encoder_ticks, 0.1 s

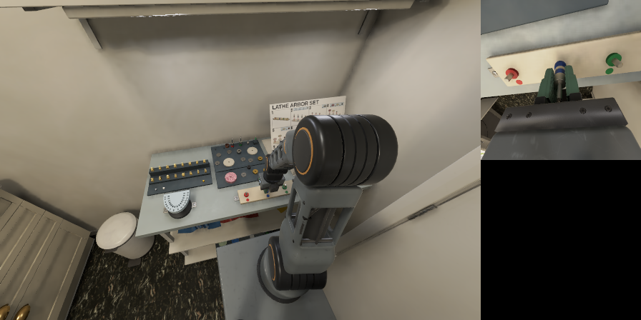R joints 13 8 141 3 25 -15, 357 -63 50, 10 0 -99, -1 -100 0, 17. Torso joints 488. Base. Camera 16 148 664, 65 -16 -75, -24 -97 0
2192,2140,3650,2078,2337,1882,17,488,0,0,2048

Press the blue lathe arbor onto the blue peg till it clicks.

2192,2160,3652,2080,2315,1880,0,488,0,0,2048
